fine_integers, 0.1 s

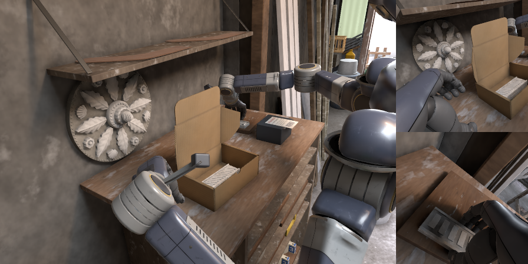R 637 -417 35, 9 0 -100, 3 -100 0, 45, tips 16 18 124, 21 78 125, 4 78 125, -12 77 122, -27 76 109. L 435 273 179, 6 -57 -82, -81 45 -38, 56, tips 15 -11 125, 21 -82 125, 4 -82 125, -13 -83 122, -27 -85 109. Base. Camera 84 678 559, 51 -75 -42, -84 -54 -6
63744,-41714,3495,31352,543,1369,4547,1620,1779,12410,2052,7827,12523,393,7825,12470,-1248,7686,12204,-2711,7567,10878,43531,27279,17907,13014,-24792,8257,5625,1528,-1098,12453,2074,-8218,12537,379,-8228,12514,-1279,-8338,12189,-2746,-8527,10933,0,0,0

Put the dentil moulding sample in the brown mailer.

63724,-41709,4327,31396,541,1379,3047,1601,3423,12124,2051,6702,12435,395,7216,12475,-1224,7408,12183,-2710,7360,10879,43519,27239,17929,13015,-24802,8256,5624,1543,-1071,12453,2073,-8192,12537,376,-8209,12510,-1281,-8318,12188,-2747,-8532,10931,3,-3,-1
